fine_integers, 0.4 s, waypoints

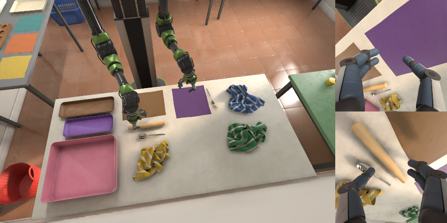R 617 -17 91, -12 22 -97, -86 47 21, 72, tips 0 -45 146, 12 44 146, -12 44 146. L 420 316 116, -3 -15 -99, 59 80 -14, 52, tips 0 35 146, 12 -35 147, -12 -35 147. Base. Camera 1044 117 1057, -44 5 -90, 13 99 -1
61679,-1659,9108,-15669,26844,3893,7207,0,-4513,14564,1151,4404,14649,-1152,4404,14648,41971,31570,11643,9658,29645,-2319,5242,0,3468,14554,1151,-3483,14701,-1151,-3484,14701,0,0,0

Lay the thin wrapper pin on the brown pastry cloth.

61838,-167,8867,-19383,24573,2117,6435,0,-4050,14565,1151,3952,14646,-1152,3953,14646,40962,30186,12393,12954,28555,-1166,4429,0,2958,14526,1151,-2953,14597,-1151,-2953,14597,0,47,0
